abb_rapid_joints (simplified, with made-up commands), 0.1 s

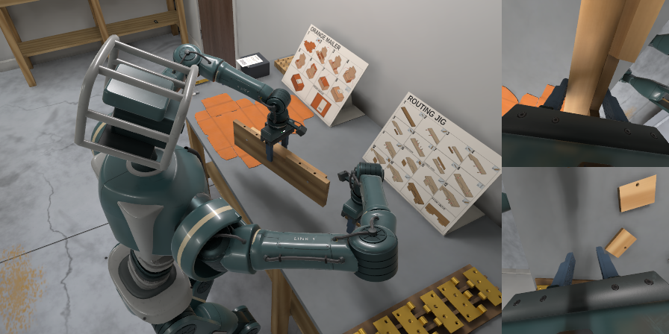R joints 112 53 -123 100 -80 74 128, 470 -293 147, 0 -1 -100, 100 6 0, 40. L joints 111 19 -115 89 -69 73 157, 481 62 179, 0 0 -100, -100 -7 0, 58. Torso joints 415. Base. Camera -184 -649 1064, 44 57 -70, 78 -63 -2
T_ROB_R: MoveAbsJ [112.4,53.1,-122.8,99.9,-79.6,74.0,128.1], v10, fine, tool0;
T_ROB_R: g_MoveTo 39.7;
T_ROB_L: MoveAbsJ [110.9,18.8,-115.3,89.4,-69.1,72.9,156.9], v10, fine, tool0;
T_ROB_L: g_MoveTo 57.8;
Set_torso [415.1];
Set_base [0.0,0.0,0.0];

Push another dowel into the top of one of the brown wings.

T_ROB_R: MoveAbsJ [112.4,53.1,-122.8,99.9,-79.6,74.0,128.2], v50, fine, tool0;
T_ROB_L: MoveAbsJ [110.9,19.0,-115.1,89.4,-68.9,73.0,156.7], v50, fine, tool0;
T_ROB_L: g_MoveTo 17.9;
Set_base [-0.9,4.9,0.4];
